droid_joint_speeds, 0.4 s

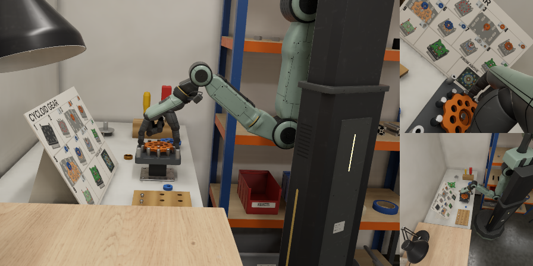R joints -65 -4 132 -3 -91 0, 255 385 108, 4 -3 -100, 45 89 -1, 63, tips 20 0 149, 20 109 151, 8 54 75, -13 52 67. Torso joints 635. Base. Camera -864 949 487, 81 -52 -26, -52 -85 7

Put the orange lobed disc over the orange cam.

[0.00, -0.02, -0.04, 0.00, 0.06, 0.00, 0.59, 0.000, 0.000, 0.000, 0.000, 0.000, 0.000, 0.000, 0.000, 0.000, 0.000, 0.000, 0.000, 0.000, 0.000, 0.000, 0.000]
